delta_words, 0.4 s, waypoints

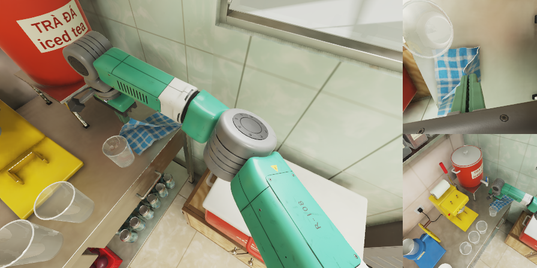R -242 439 360, -7 100 7, -85 -10 51, 2. Base. Camera 1325, 0 83 56, 100 0 0

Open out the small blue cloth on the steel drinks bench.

R left 47 down 18 away 23 tipaway 9 ccw 27 tipleft 3 close 1 B500500500
